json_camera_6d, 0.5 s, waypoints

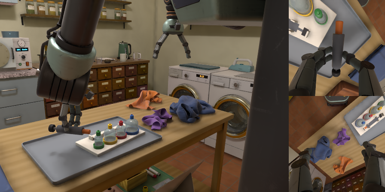R 119 -177 976, -1 96 27, -99 3 -17, 126, tips 0 -75 146, 12 74 147, -12 74 147. L -262 109 796, -5 99 9, -17 8 -98, 21, tips 0 21 145, 12 -18 147, -12 -18 146. Base. Camera 429, 2 -96 -27
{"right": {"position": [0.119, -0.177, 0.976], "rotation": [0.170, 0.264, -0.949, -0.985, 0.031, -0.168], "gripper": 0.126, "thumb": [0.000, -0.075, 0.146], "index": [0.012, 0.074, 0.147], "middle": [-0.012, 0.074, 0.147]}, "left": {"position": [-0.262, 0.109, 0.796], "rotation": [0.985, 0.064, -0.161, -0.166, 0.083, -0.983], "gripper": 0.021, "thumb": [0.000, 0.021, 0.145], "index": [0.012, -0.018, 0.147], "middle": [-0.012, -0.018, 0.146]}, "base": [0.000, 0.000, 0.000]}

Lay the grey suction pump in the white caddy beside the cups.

{"right": {"position": [0.119, -0.177, 0.974], "rotation": [0.171, 0.265, -0.949, -0.985, 0.030, -0.169], "gripper": 0.126, "thumb": [0.000, -0.075, 0.146], "index": [0.012, 0.074, 0.147], "middle": [-0.012, 0.074, 0.147]}, "left": {"position": [-0.192, 0.083, 0.892], "rotation": [0.846, -0.122, 0.519, 0.533, 0.145, -0.834], "gripper": 0.007, "thumb": [0.000, -0.001, 0.136], "index": [0.012, 0.000, 0.140], "middle": [-0.012, -0.002, 0.140]}, "base": [-0.001, 0.000, 0.001]}
